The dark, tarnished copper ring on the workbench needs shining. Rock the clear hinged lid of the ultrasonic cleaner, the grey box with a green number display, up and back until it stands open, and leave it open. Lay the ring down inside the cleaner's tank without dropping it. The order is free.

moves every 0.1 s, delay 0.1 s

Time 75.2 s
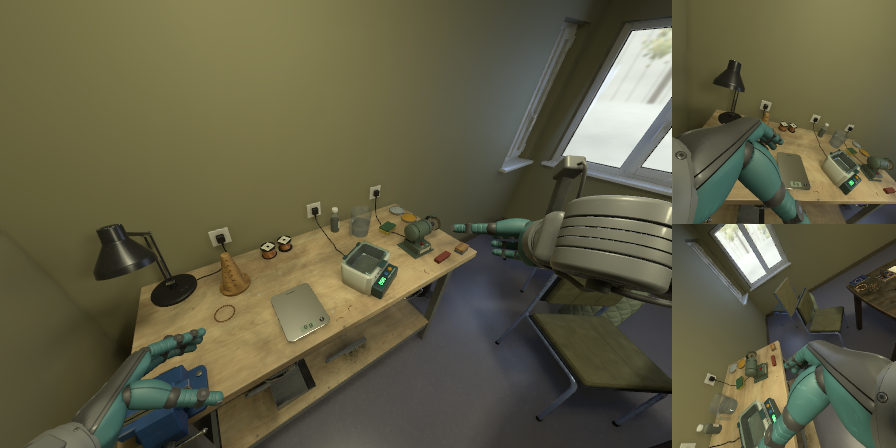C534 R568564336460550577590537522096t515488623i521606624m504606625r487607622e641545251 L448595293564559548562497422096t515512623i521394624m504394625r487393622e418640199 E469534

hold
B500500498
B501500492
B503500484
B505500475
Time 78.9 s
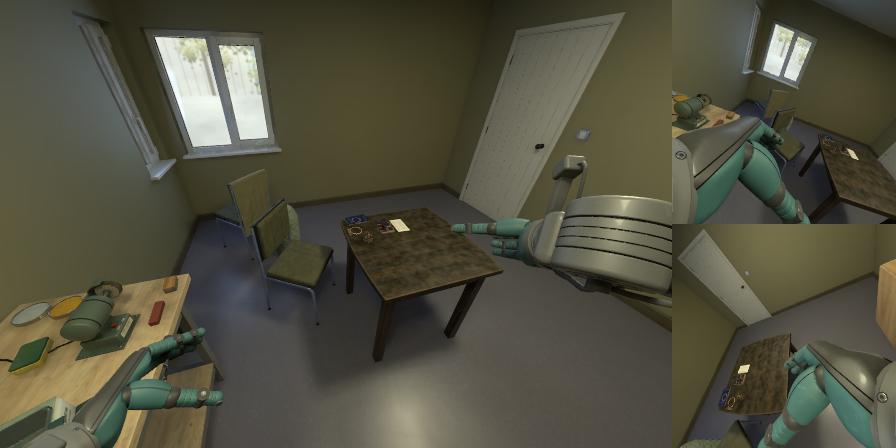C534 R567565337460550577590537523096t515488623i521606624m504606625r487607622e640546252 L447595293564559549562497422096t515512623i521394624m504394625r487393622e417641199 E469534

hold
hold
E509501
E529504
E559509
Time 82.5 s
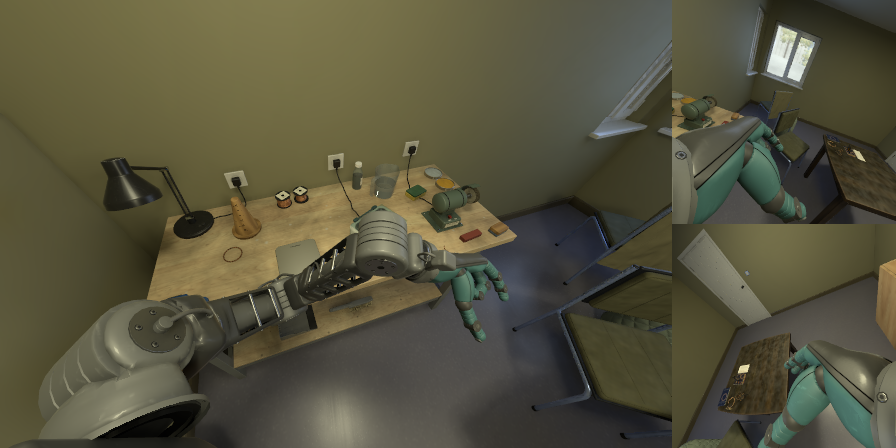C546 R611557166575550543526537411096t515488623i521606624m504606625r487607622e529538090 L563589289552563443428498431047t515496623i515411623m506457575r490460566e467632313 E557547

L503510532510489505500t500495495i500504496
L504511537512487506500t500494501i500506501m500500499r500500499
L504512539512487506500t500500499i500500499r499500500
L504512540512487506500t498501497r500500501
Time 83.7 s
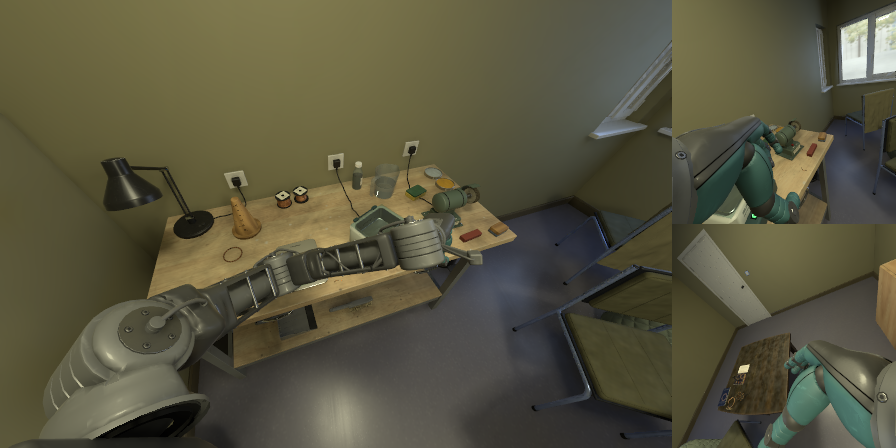C546 R611557166575550543526537411096t515488623i521606624m504606625r487607622e529538090 L568608338544589514472528408040t515491616i515415618m506457574r490460567e465623325 E557547

L505523528513486507500e506495502
L505523527513486507500
L505523528513487506500
L505524527513487506500
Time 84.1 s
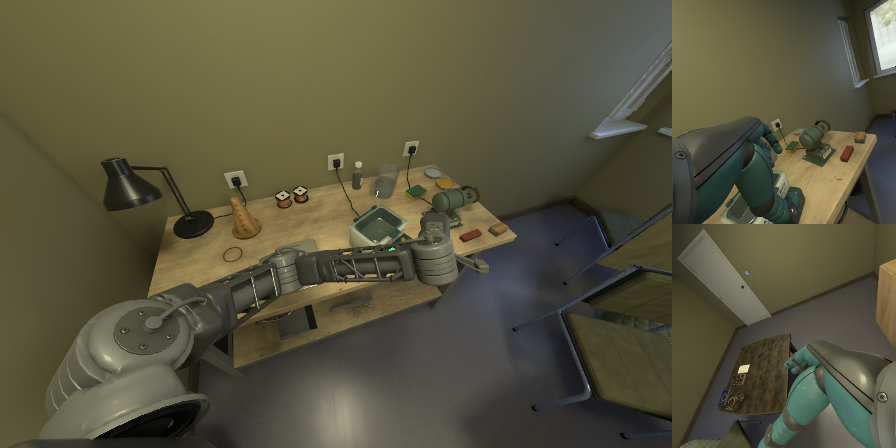C546 R611557167575550543526537411096t515488623i521606624m504606625r487607622e529538090 L570618350530588538486543411040t515491616i515415618m506457574r490460567e468621325 E557547

L505524527513486506500
L505523528513486506500
L505524528512486506500
L504525528512487506500
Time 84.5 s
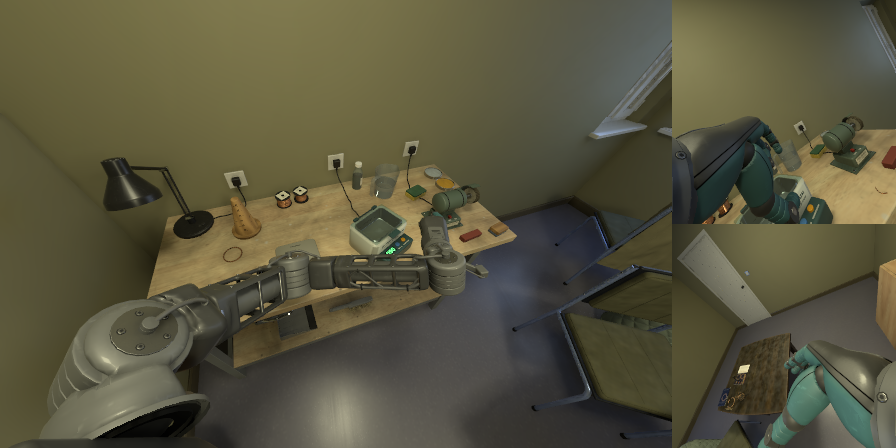C546 R611557166575550543526537411096t515488623i521606624m504606625r487607622e529538090 L571626361515582556497557418040t515491616i515415618m506457574r490460567e473621323 E557547

L504525528512488506500
L501525528511489506500
L498526527509490504500
L493527525506493503500e509497495
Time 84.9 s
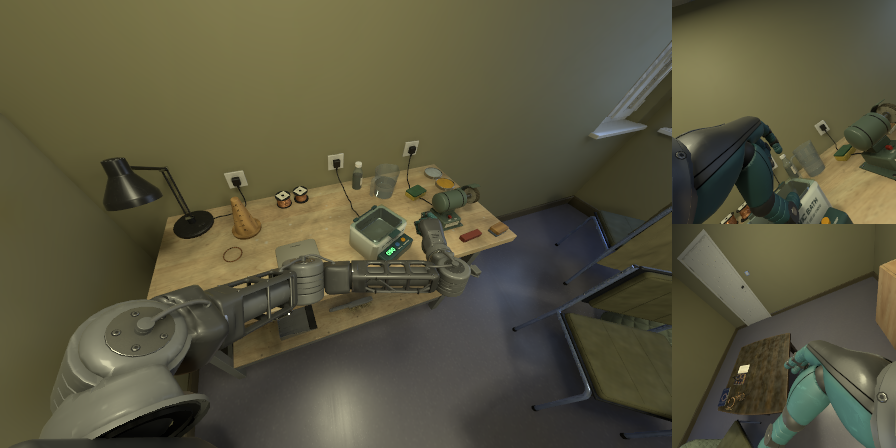C546 R611557167575550543526537411096t515488623i521606624m504606625r487607622e529538090 L571637373498572569505569428040t515491616i515415618m506457574r490460567e481619319 E557547

L489527522504496502500e501500499
L486526520502498501500e495503501
L487523516e493505502
L490517512
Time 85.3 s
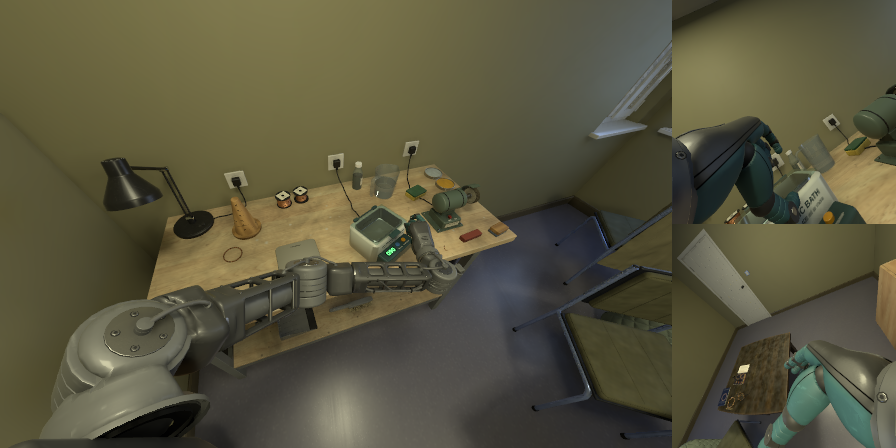C546 R611557166575550543526537411096t515488623i521606624m504606625r487607622e529538090 L566648383492568573508573432040t515491616i515415618m506457574r490460567e482620318 E557547

L493510508
L496505504
hold
hold
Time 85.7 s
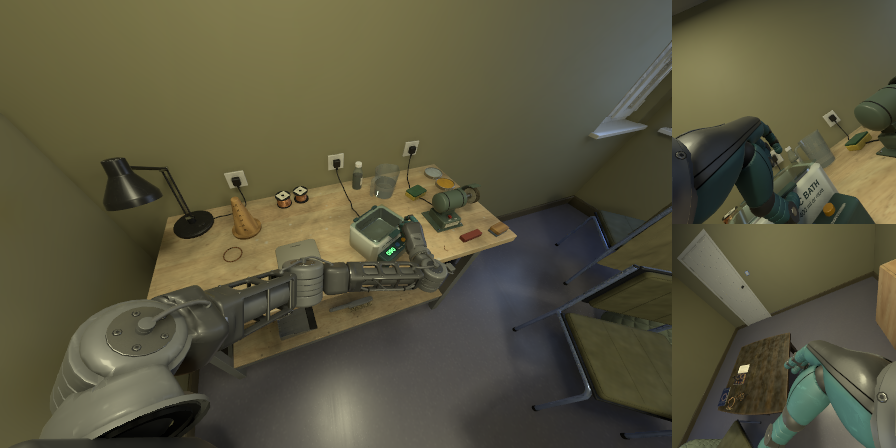C546 R611557166575550543526537411096t515488623i521606624m504606625r487607622e529538090 L564651385492568573508573432040t515491616i515415618m506457574r490460567e480620318 E557547

hold
L499503502
L497507504
L494512507
L492514511500499500500
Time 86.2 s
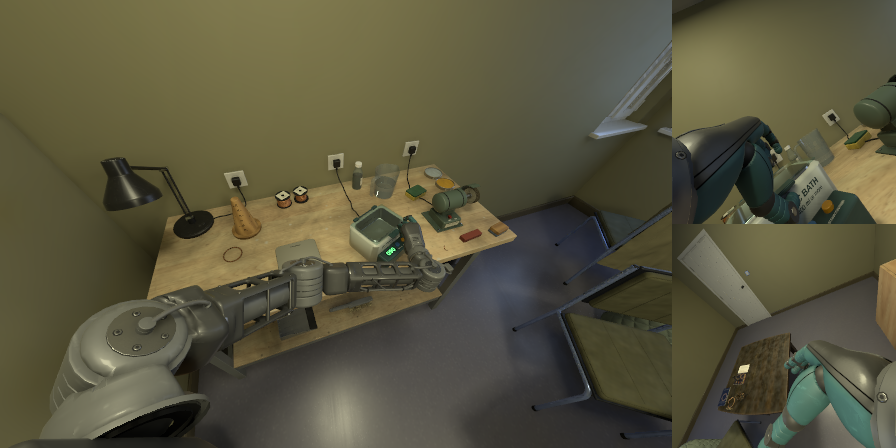C546 R611557166575550543526537411096t515488623i521606624m504606625r487607622e529538090 L563653386492568572508573432040t515491616i515415618m506457574r490460567e480621318 E557547

L489512514
L488507514
L488500513
L490492510
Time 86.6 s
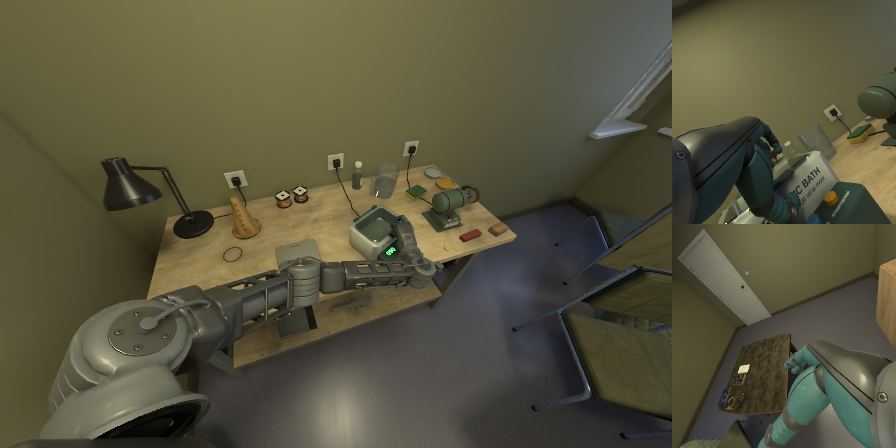C546 R611557166575550543526537411096t515488623i521606624m504606625r487607622e529538090 L558657392491568572508573432040t515491616i515415618m506457574r490460567e477621319 E557547

L494484507
L496478504501500501500
L496471504
L494465506
